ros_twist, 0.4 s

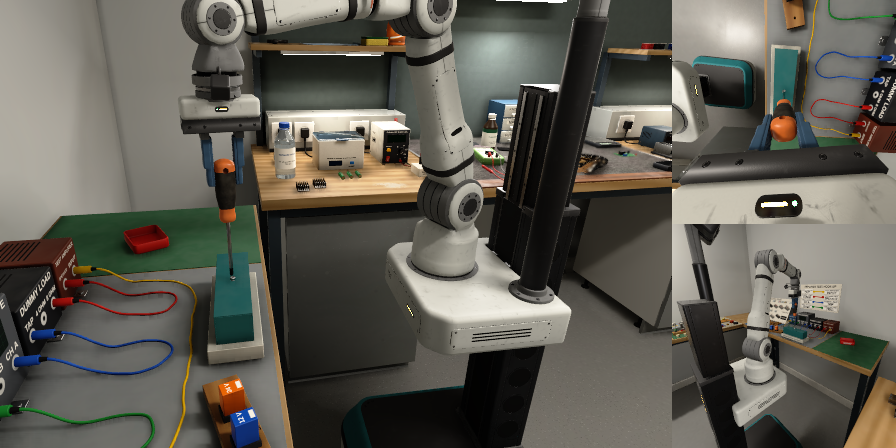R 527 187 268, 0 0 -100, 98 19 0, 31. Base. Camera 478 882 481, -17 -90 -39, -98 17 2

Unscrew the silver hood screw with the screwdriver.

twist: {linear: {x: 0.004, y: -0.001, z: -0.001}, angular: {x: 0.02, y: 0.01, z: -2.22}}
gripper: {position: 0.021}
cmd_vel: {linear: {x: 0.000, y: 0.000}, angular: {z: 0.000}}
